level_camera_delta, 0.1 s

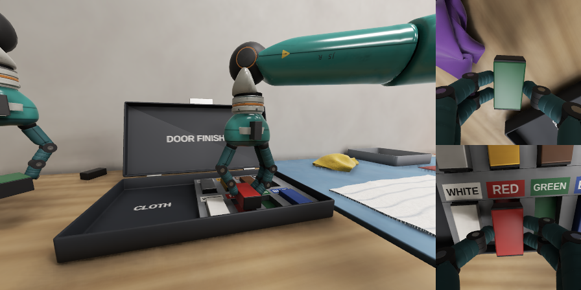R 56 126 284, 0 100 0, 98 0 22, 32, tips 0 -25 145, 12 24 147, -12 24 147. L -361 87 241, 0 100 1, 42 -1 91, 32, tips 0 25 145, 12 -24 147, -12 -24 146. Base. Camera 190, 0 14 99, 100 0 0

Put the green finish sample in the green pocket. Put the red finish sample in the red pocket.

R499503500500500500485t500507498i500494499m500494499 L500500500500500500485t500492498i500505499m500506498 B500500500
